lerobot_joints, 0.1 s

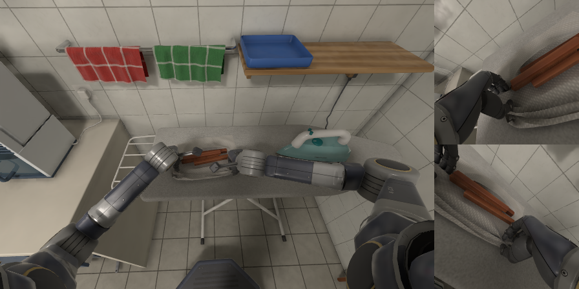R joints 41 64 -106 105 -154 68 -107, 474 -94 893, -1 0 -100, 100 9 -1, 16, tips 17 36 121, 21 60 124, 4 74 124, -13 69 122, -28 71 109. L joints 41 38 -79 99 9 -83 54, 508 134 894, -2 0 -100, -98 -18 2, 29, tips 16 -35 121, 20 -78 125, 4 -81 124, -13 -82 122, -27 -83 109. Torso joints 637. Base. Camera 111 -5 1494, 64 -4 -77, -7 -100 0
{"right_j1.pos": 41.4, "right_j2.pos": 64.4, "right_j3.pos": -106.2, "right_j4.pos": 104.8, "right_j5.pos": -154.0, "right_j6.pos": 68.4, "right_j7.pos": -107.1, "right_grip.pos": 17, "right_thumb_x.pos": 16.7, "right_thumb_y.pos": 35.8, "right_thumb_z.pos": 121.1, "right_index_x.pos": 20.9, "right_index_y.pos": 60.1, "right_index_z.pos": 123.6, "right_middle_x.pos": 4.3, "right_middle_y.pos": 74.1, "right_middle_z.pos": 124.3, "right_ring_x.pos": -12.7, "right_ring_y.pos": 68.6, "right_ring_z.pos": 122.1, "right_little_x.pos": -27.8, "right_little_y.pos": 70.6, "right_little_z.pos": 109.3, "left_j1.pos": 41.0, "left_j2.pos": 37.7, "left_j3.pos": -78.8, "left_j4.pos": 98.9, "left_j5.pos": 8.8, "left_j6.pos": -82.9, "left_j7.pos": 54.4, "left_grip.pos": 30, "left_thumb_x.pos": 16.1, "left_thumb_y.pos": -35.4, "left_thumb_z.pos": 120.8, "left_index_x.pos": 20.4, "left_index_y.pos": -78.2, "left_index_z.pos": 124.9, "left_middle_x.pos": 4.5, "left_middle_y.pos": -81.2, "left_middle_z.pos": 124.4, "left_ring_x.pos": -12.8, "left_ring_y.pos": -81.5, "left_ring_z.pos": 122.0, "left_little_x.pos": -27.4, "left_little_y.pos": -83.4, "left_little_z.pos": 108.9, "t1.pos": 637.4, "forward.pos": 0.0, "left.pos": 0.0, "turn_left.pos": 0.0}

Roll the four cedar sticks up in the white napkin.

{"right_j1.pos": 41.8, "right_j2.pos": 64.3, "right_j3.pos": -106.7, "right_j4.pos": 105.4, "right_j5.pos": -153.9, "right_j6.pos": 68.6, "right_j7.pos": -106.9, "right_grip.pos": 21, "right_thumb_x.pos": 16.0, "right_thumb_y.pos": 30.2, "right_thumb_z.pos": 122.5, "right_index_x.pos": 20.9, "right_index_y.pos": 60.3, "right_index_z.pos": 124.0, "right_middle_x.pos": 4.3, "right_middle_y.pos": 69.1, "right_middle_z.pos": 125.3, "right_ring_x.pos": -12.7, "right_ring_y.pos": 62.6, "right_ring_z.pos": 122.1, "right_little_x.pos": -27.8, "right_little_y.pos": 64.6, "right_little_z.pos": 109.3, "left_j1.pos": 41.4, "left_j2.pos": 37.2, "left_j3.pos": -79.3, "left_j4.pos": 99.0, "left_j5.pos": 8.9, "left_j6.pos": -83.2, "left_j7.pos": 54.2, "left_grip.pos": 57, "left_thumb_x.pos": 15.1, "left_thumb_y.pos": -12.0, "left_thumb_z.pos": 124.5, "left_index_x.pos": 21.4, "left_index_y.pos": -83.2, "left_index_z.pos": 125.9, "left_middle_x.pos": 4.4, "left_middle_y.pos": -81.6, "left_middle_z.pos": 125.3, "left_ring_x.pos": -12.8, "left_ring_y.pos": -82.7, "left_ring_z.pos": 121.9, "left_little_x.pos": -27.1, "left_little_y.pos": -84.8, "left_little_z.pos": 108.9, "t1.pos": 637.1, "forward.pos": -0.2, "left.pos": 0.1, "turn_left.pos": 0.0}
